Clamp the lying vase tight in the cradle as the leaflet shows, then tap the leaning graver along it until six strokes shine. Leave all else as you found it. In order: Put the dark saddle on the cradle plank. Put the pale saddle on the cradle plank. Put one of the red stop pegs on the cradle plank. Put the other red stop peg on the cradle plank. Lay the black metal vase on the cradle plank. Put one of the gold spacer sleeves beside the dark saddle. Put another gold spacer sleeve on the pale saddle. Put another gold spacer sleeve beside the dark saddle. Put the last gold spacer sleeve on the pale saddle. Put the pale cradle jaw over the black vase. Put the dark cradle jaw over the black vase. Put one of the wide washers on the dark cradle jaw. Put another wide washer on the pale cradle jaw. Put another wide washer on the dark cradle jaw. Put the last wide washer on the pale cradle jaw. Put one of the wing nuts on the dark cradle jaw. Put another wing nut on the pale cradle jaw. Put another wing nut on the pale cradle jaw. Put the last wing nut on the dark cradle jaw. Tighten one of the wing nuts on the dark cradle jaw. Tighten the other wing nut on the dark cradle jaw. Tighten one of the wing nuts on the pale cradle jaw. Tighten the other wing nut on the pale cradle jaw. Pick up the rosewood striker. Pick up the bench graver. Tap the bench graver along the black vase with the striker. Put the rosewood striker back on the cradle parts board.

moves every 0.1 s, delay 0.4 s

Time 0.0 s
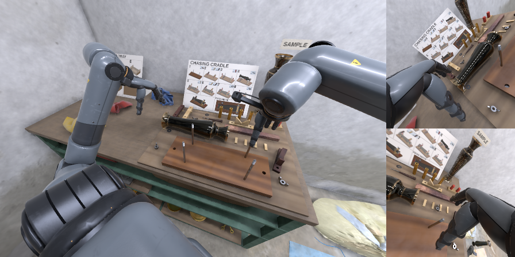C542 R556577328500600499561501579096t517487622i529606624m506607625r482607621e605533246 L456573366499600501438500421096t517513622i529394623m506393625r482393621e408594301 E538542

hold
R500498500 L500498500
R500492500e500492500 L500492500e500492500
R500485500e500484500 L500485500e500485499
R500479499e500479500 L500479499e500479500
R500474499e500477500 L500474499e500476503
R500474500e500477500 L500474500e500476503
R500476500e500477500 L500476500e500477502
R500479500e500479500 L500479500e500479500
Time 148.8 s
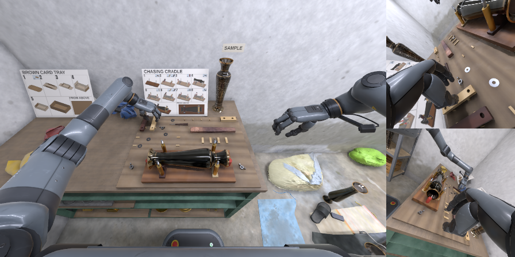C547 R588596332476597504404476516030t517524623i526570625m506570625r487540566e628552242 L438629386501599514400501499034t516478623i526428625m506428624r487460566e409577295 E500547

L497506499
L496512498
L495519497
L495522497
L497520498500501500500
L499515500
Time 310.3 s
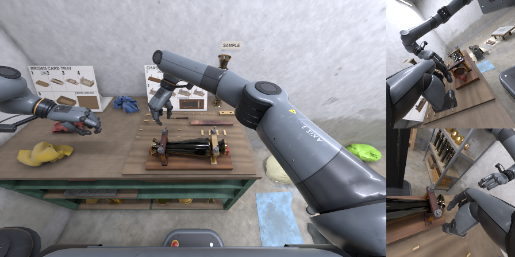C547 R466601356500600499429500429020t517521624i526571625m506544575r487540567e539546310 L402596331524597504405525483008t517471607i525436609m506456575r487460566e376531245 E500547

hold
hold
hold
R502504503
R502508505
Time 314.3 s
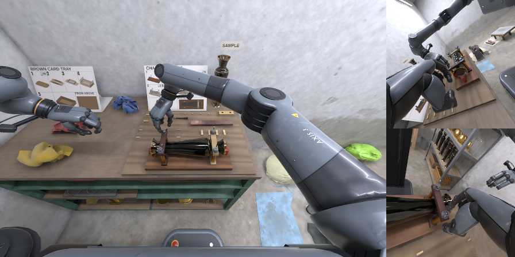C547 R466609352500600500430500429020t517521624i526572626m506544575r487540567e543550311 L402596331524597504405524483008t517471607i525436609m506456575r487460566e376531246 E500547

R515500504i499493499
R516500496i499493499e532496508
R516500490i499492499 L502500500
R512500484i499493499 L502500500
R506501480
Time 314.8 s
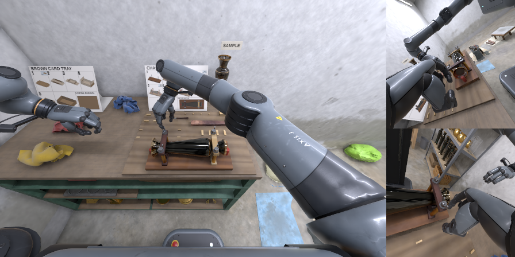C547 R469609359500600500430500429023t517521624i526577625m506544575r487540567e533551309 L402596331524597504405525483008t517471607i525436609m506456575r487460566e376531246 E500547

R498501480 L500499499
R493501483i500502500
R488501490i500504501
R485500497i501506501
R484500504i501507501
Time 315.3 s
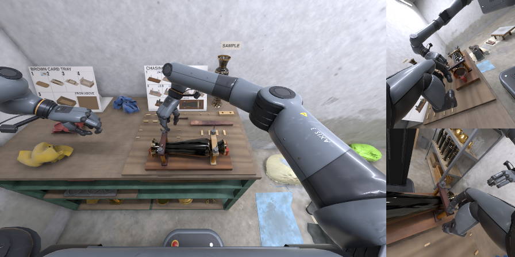C547 R473609353500600501429500429017t517521624i525566624m506544575r487540567e549550312 L402597331524597504405525483008t517471607i525436609m506456575r487460566e376531246 E500547

R485500510i501507501 L499500500
R489500516i501506501
R495500519i500505501
R502500519
R508501516i500498500
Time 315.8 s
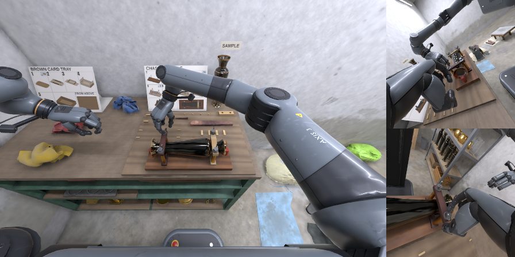C547 R467610351500600500430500429019t517521624i526569624m506544575r487540567e546550312 L402597331524597504405524483008t517471607i525436609m506456575r487460566e376531246 E500547

R513500510i500495500
R515500504i499494500
R516500497i499492499e530495508
R515500490i499492499e537494508 L502500501
R512500484i499493499
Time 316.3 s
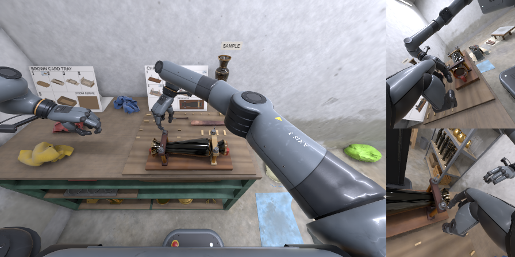C547 R467610359500600500430500429023t517521624i526578626m506544575r487540567e533551309 L402597331524597504405525483008t517471607i525436609m506456575r487460566e376531246 E500547

R506501480i500496499
R498501480 L500499498
R493501483i500502500
R493500490i500505501
Ri501506502
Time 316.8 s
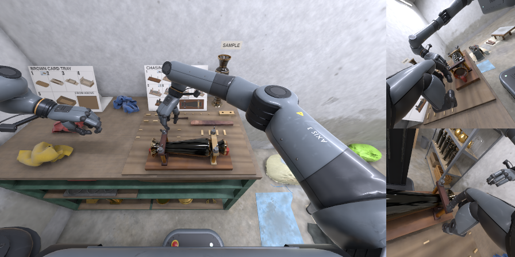C547 R473609356500600501429500429019t517521624i525569625m506544575r487540567e546549311 L402596331524597504405525483008t517471607i525436609m506456575r487460566e376531245 E500547

R499500499i501506502
Ri501506501
L500500500
R499500500i500505500
R493500502
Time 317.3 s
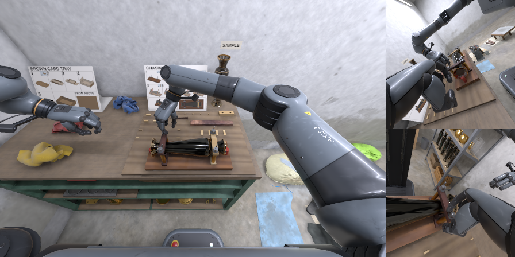C547 R472609350500600500430500429018t517521624i525568625m506544575r487540567e551549312 L402596331524597504405525483008t517471607i525436609m506456575r487460566e376531245 E500547

R488500503
R491500502
Ri500501500
hold
hold
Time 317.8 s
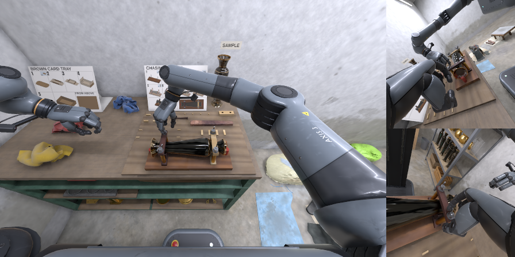C547 R470610350500600500430500429021t517521624i526573625m506544575r487540567e550549312 L402596331524597504405524483008t517471607i525436609m506456575r487460566e376531246 E500547

R498500499500493500500t500506500i500495500
R496500498500485500500
R495500498500482500500i500495500
R496500498500482499500t500504500i500495500
R497501498500482499500t500500499i500499500
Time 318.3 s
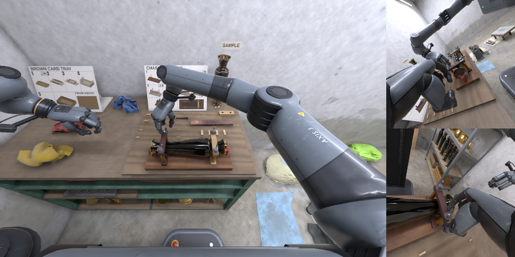C547 R468610350500600500431500428021t517521624i526573625m506544575r487540567e547550312 L402596331524597504405524483008t517471607i525436609m506456575r487460566e376531246 E500547

R497501498500483500500t500504499i499496499m500500499r500500499
R496500498501486500500t500508498i499493498m500500497r500500497
R497500497501490499500t500511497i499491497
R496500495500490499500t501510498m500500497r500500497e478505489 Le499500500
R497500495500491500500t502510498i500496499m500500497r500500497e483514489
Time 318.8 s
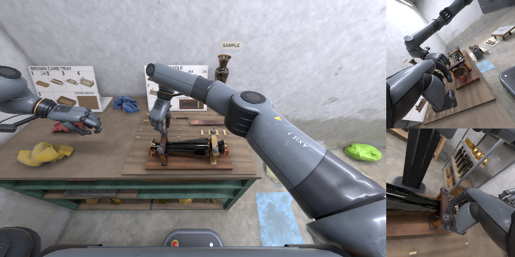C547 R467610349500600500457500410013t517526624i525566625m506544575r487540567e532551308 L402596331524597504405524483008t517471607i525436609m506456575r487460566e376531245 E500547

R501501497500494500500m500500497r500500497e491514493
R503501500t502506499i500498500m500500497r500500497
Rt502507499i500498500m500500497r500500497
Rt501495502i500507503m500500506r500500506
Rm500500506r500500506
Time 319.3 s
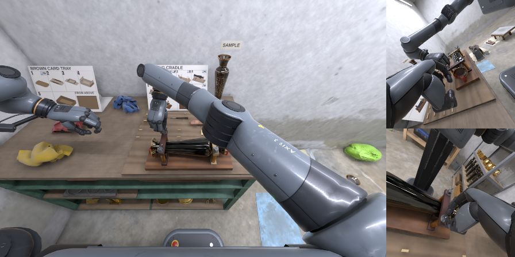C547 R465609348499600500475500403001t516533622i524557622m506544570r487540563e519553302 L402596331524597504405525483008t517471607i525436609m506456575r487460566e376531245 E500547

Rt502493502m500500506
R501500500t502495501r500500502
hold
Rt500501500
Rt499502499
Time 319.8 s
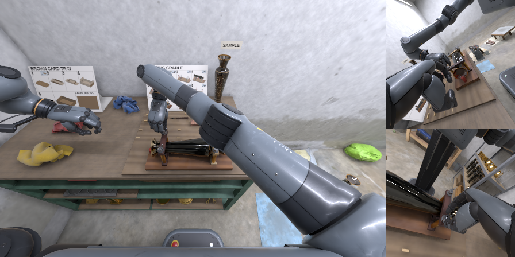C547 R466610348500600500477500403007t516530624i525562625m506544574r487540566e517555302 L402596331524597504405525483008t517471607i525436609m506456575r487460566e376531246 E500547

R500499501500505500500t499503499
R500499501500512500500e532514513
R501500501500517500500
R502501500500519500500e537510513
R501500500500519501500
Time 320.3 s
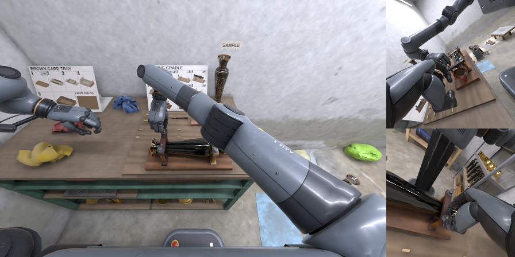C547 R466610348500600501476500403009t517528624i525563625m506544575r487540567e518555302 L402596331524597504405525483008t517471607i525436609m506456575r487460566e376531245 E500547

R501500500499519501500
R501500500499519501500t502500500
R502500500500519501500
R502500500500519500500t503501500
R501500500500519500500
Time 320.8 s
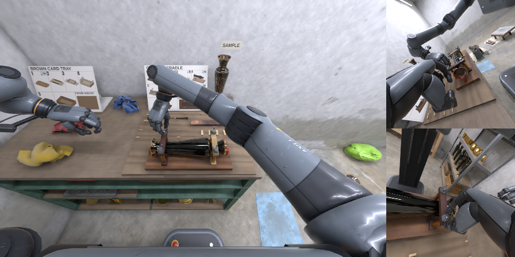C547 R466610348500600501450501413008t515529623i525563625m506544575r487540567e535561308 L402596331524597504405525483008t517471607i525436609m506456575r487460566e376531245 E500547

R501500500500519501500
R501500501500519501500
R501500501500519500500
R501500500500519500500
R501500500500519501500
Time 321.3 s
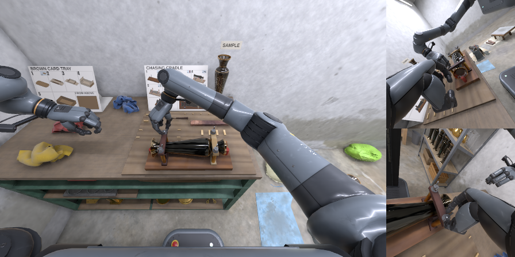C547 R466610349500600501421501438008t516529623i525563625m506544575r487540567e548568309 L402596331524597504405525483008t517471607i525436609m506456575r487460566e376531245 E500547

R501500500500519501500
R502500500500519500500
R501500500500519500500t502500501
R501500500500519500500
R501500500500519500500
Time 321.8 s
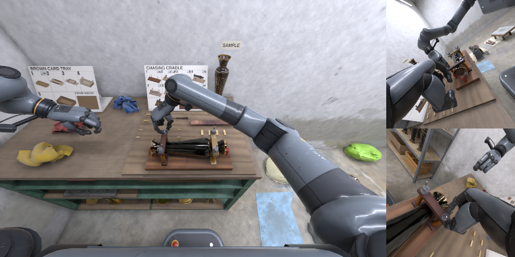C547 R466610349500600500405500469007t517530623i525563625m506544575r487540567e558572308 L402596331524597504405525483008t517471607i525436609m506456575r487460566e376531245 E500547

R501500500500519500500t502500500i500499499
R501500500501519500500
R501500500501519500500
R501500500500519501500
R501500500500519501500t500500499
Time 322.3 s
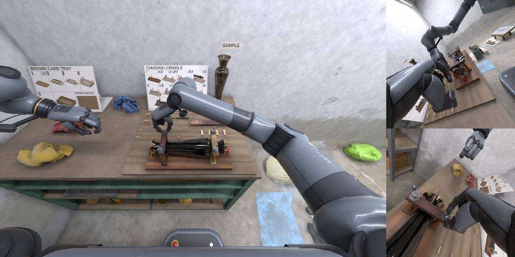C547 R467610349501600500400501503008t517530624i525564625m506544575r487540567e566575306 L402596331524597504405525483008t517471607i525436609m506456575r487460566e376531245 E500547

R501499500500519500500
R501499500500519500500t499500499
R501500500500518500500i500498500
R501500501501518500500
R502500501501519500500
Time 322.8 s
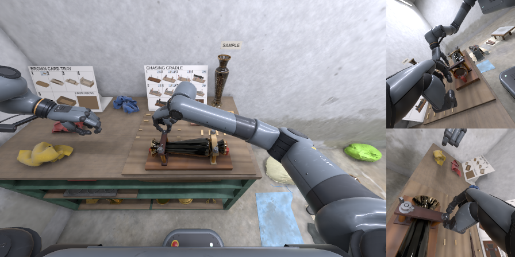C547 R467610349500600500407500538008t518530624i525564625m506544575r487540567e570578304 L402596331524597504405525483008t517471607i525436609m506456575r487460566e376531246 E500547

R502500500500519500500
R501500500500518500500t499500501
R501500500500519500500
R502500500500519500500
R502500500500519500500e491501501
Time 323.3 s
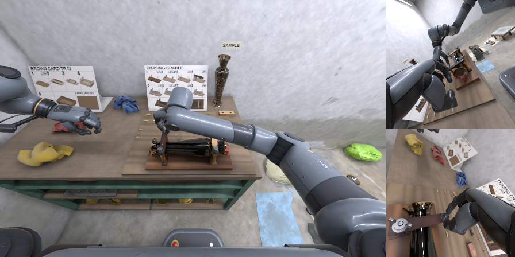C547 R467610349500600500426500567008t517530623i525563625m506544575r487540567e569582303 L402596331524597504405525483008t517471607i525436609m506456575r487460566e376531246 E500547

R502500500500518499500
R502500500500518499500
R501500500500519500500
R501500500500519500500e488497503
R502500500500519500500
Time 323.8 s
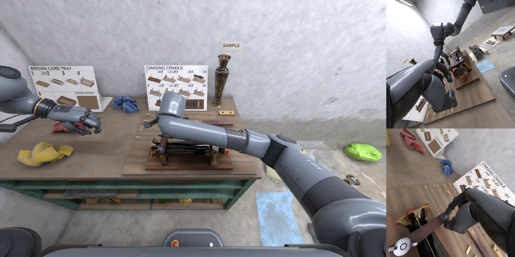C547 R468610349500600500453500588008t517529624i525563625m506544575r487540567e565584303 L402596331524597504405525483008t517471607i525436609m506456575r487460566e376531246 E500547

R502500500500518500500
R502500499500518499500e485499501
R502500499500519499500i500501500
R502500499500519500500e485496501
R502500499500519500500e487490504
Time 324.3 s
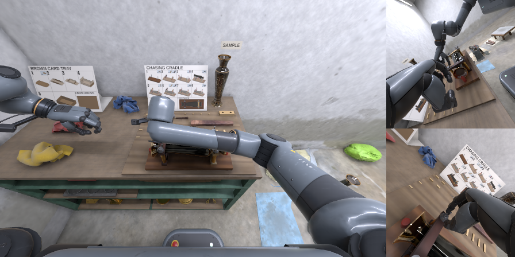C547 R468610349500600500486500599007t517529624i525562625m506544575r487540567e559584304 L402596331524597504405525483008t517471607i525436609m506456575r487460566e376531245 E500547

R502500499500519499500e487487505
R503500499500519499500e487487505
R503500499499519500500e487487504
R503500499499514500500
Ri500501501
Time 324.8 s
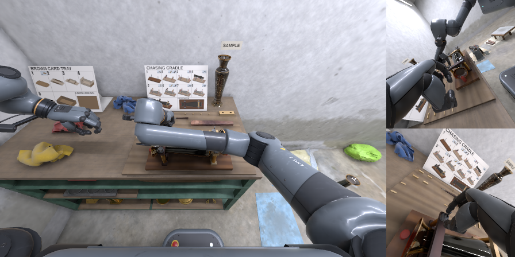C547 R468610348500600500521500598007t517529624i525563625m506544575r487540567e551582304 L402596331524597504405525483008t517471607i525436609m506456575r487460566e376531245 E500547

hold
hold
Ri500501500
R501500500500500500500
hold
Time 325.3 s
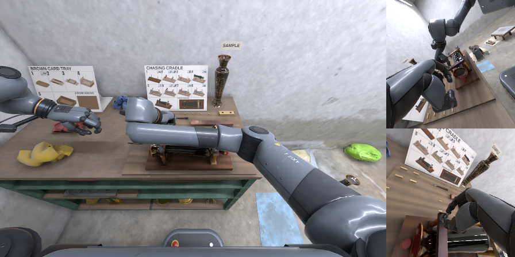C547 R468610348500600500542500591008t516529624i525563625m506544575r487540567e545578306 L402596331524597504405525483008t517471607i525436609m506456575r487460566e376531245 E500547

hold
R500500499
hold
R501500500500500500500
R501500500
Ri500499499
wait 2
R500500499500495500500t500496500i500503500e505495503
R499499499500489500500i500504500e513488506
R499493499500481500500
R500483500500475500500i500501500e523485507
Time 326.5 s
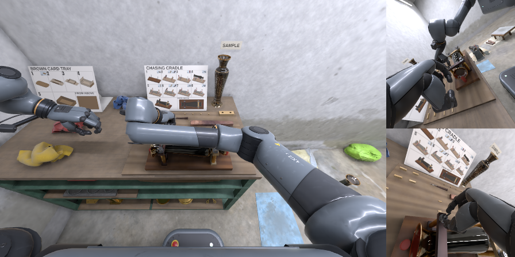C547 R468610348500600500543500590008t516529624i525564625m506544575r487540567e545578305 L402596331524597504405525483008t517471607i525436609m506456575r487460566e376531245 E500547

R500482500499470500500
R499488501500466500500
R499494500500463500500e529501498
R500497500500463500500
R500499500500462500500
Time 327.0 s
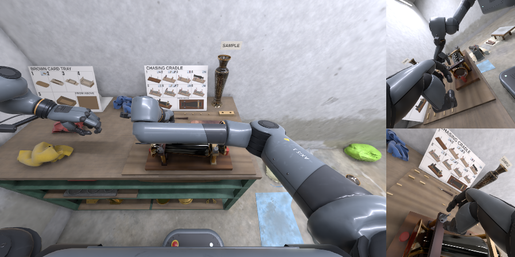C547 R467607348500600500518500598014t516526624i525567625m506544575r487540567e552572308 L402596331524597504405525483008t517471607i525436609m506456575r487460566e376531246 E500547

R499499501500462500500
R499499501499462500500
R500499501499462501500
R500499501499462501500
R499500500500462500500
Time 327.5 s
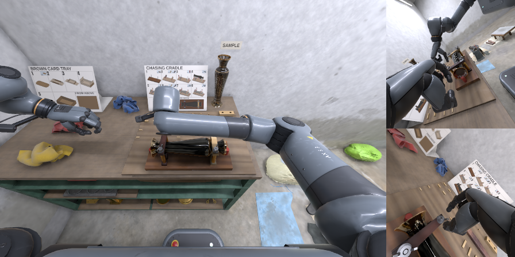C547 R467603348501600500453500588013t516526624i525567625m506544575r487540567e567570308 L402596331524597504405525483008t517471607i525436609m506456575r487460566e376531245 E500547

R499500500500462500500
R499500501499462500500
R499500501499462500500
R498500500499462500500
R499500500500462500500
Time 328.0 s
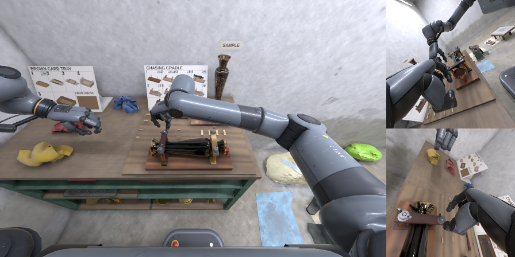C547 R467603348501600501407501536013t516526624i525567625m506544575r487540567e572567308 L402596331524597504405525483008t517471607i525436609m506456575r487460566e376531245 E500547

R499500500500462500500
R499501500500462500500
R499501499500462500500e455484502
R499501499500463499500
R499501500501466499500
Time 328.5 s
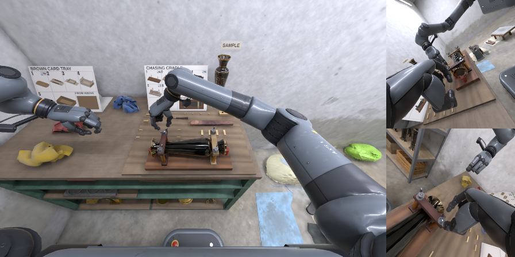C547 R466603348500600501405500467013t516526624i525567625m506544575r487540567e561564310 L402596331524597504405524483008t517471607i525436609m506456575r487460566e376531245 E500547

R499503500500473500500
R500505500500483499500
R500509500501491499500
R501513501
R501513501
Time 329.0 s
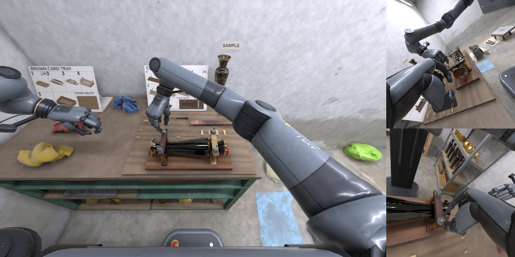C547 R465604348499600500447500415013t516526624i525567625m506544575r487540567e538557309 L402596331524597504405524483008t517471607i525436609m506456575r487460566e376531245 E500547

R500510500
R500506500
hold
hold
hold
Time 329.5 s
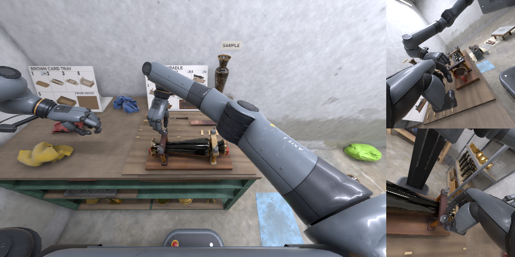C547 R465609349499600500462500407013t516526624i525567625m506544575r487540567e528556307 L402596331524597504405524483008t517471607i525436609m506456575r487460566e376531245 E500547

hold
Rt500503499
R500499500500506500500
R500499501500514500500t501506499i500497500m500500499r500500499e523504508
R501499501499518500500t501502500i500498500m500500501r500501500
R501500501499519500500i500499500m500500501
R500500500500520500500t501505499i500495499m500500499r500500499
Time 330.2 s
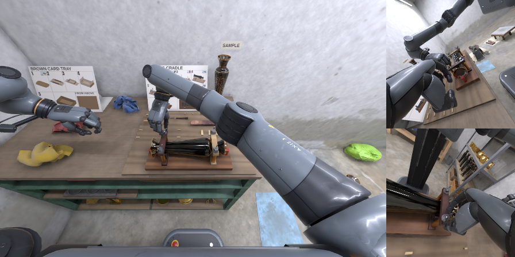C547 R465610349500600500462500408013t516526624i525567625m506544575r487540567e528557306 L402596331524597504405525483008t517471607i525436609m506456575r487460566e376531245 E500547

R501500500500520501500t501509498i499491498m500500497r500500497
R501500500500520501500i499492498
R501500501500519501500t502509498i499492498m500500497r500500497
R501499501500519500500m500500497r500500497e524503501
R501499501500520500500t503505499i500494498m500500497
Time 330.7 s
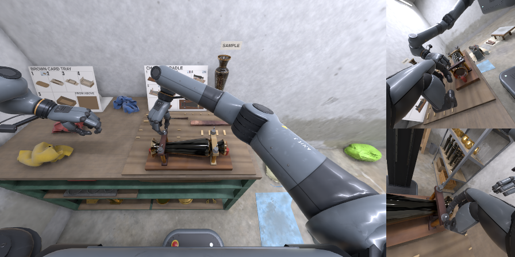C547 R465610349501600500436501424008t516529623i525565625m506544575r487541567e541561310 L402596331524597504405525483008t517471607i525436609m506456575r487460566e376531245 E500547

R500500501500520501500t502503500i499495499m500500497r500500497
R501500501500519501500t502500500i500497499m500500497r500500497
R501499501500519500500t502499500i500499500m500500497r500501498
R501500501500520500500t502499500m500500499r500501500
R501500501500520501500t502499501i500499500m500500501r500500502
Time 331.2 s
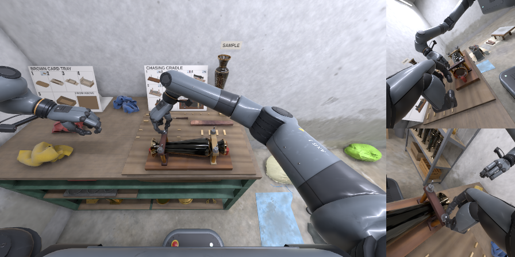C547 R466610349501600500413501451002t515534622i525562624m506544570r487541562e555564311 L402596331524597504405525483008t517471607i525436609m506456575r487460566e376531246 E500547

R501500502500520501500t502499501m500500503r500500503e516498498
R501500502500520500500t502498501m500500503r500499503
R501500502500520500500i500499500m500500503r500500503
R501500502500520500500i500501500m500500503
R502500502501520500500r500500502
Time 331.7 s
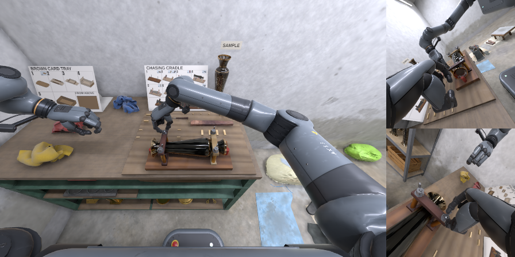C547 R466610349500600500401500485004t515532623i525562624m506544567r487541560e565566309 L402596331524597504405525483008t517471607i525436609m506456575r487460566e376531246 E500547

R502500502501520500500i500501500m500500502
R502500502500520500500
R502500502500520500500
R502500502500520500500r500500501
R502500502501521500500m500500501
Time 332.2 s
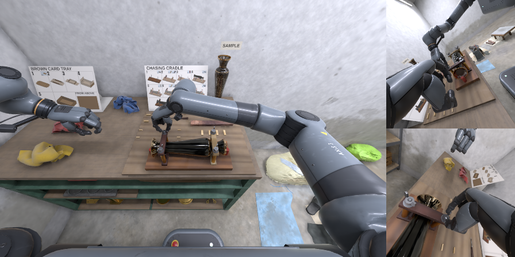C547 R466610349500600500402500521005t514532623i525562625m506544572r487541564e571565309 L402596331524597504405525483008t517471607i525436609m506456575r487460566e376531246 E500547

R502500503501521500500
R502500503500517500500
R503500503500512499500
R503500503501508499500
R503500503501508499500
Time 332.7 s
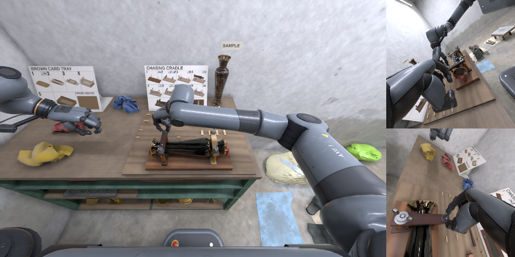C547 R466610349500600500416500554005t512532623i525562625m506544573r487541565e573567308 L402596331524597504405525483008t517471607i525436609m506456575r487460566e376531246 E500547

R503500503500508500500
R504500503500508500500
R503500503500508499500 L501500501
R503500503500509499500e498498501
R504500503500509499500
